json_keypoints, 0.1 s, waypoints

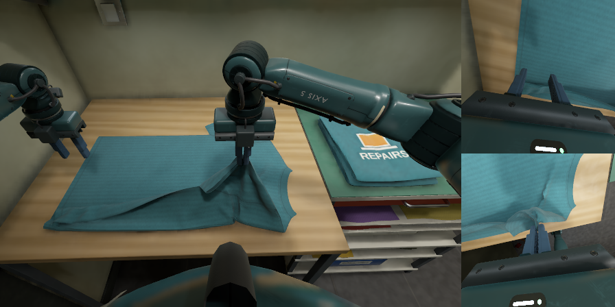R 449 -28 996, 0 -1 -100, 1 -100 1, 4. L 530 414 931, 0 0 -100, 2 -100 0, 45. Base. Head 0 46. Camera 110 0 1362, 70 0 -72, 0 -100 0
{"right": {"points": [449.3, -26.0, 1116.4, 449.4, -15.7, 996.3, 449.5, -39.5, 996.6]}, "left": {"points": [530.0, 414.0, 1050.8, 530.9, 381.9, 930.8, 529.7, 446.4, 930.9]}, "base": [0.0, 0.0, 0.000], "head": [-0.001, 0.801]}

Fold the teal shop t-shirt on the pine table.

{"right": {"points": [423.9, -32.4, 1116.6, 423.9, -24.1, 996.4, 424.0, -44.1, 996.7]}, "left": {"points": [529.9, 414.5, 1050.5, 530.2, 382.4, 930.5, 528.9, 446.9, 930.6]}, "base": [24.3, 6.8, 0.002], "head": [0.000, 0.804]}
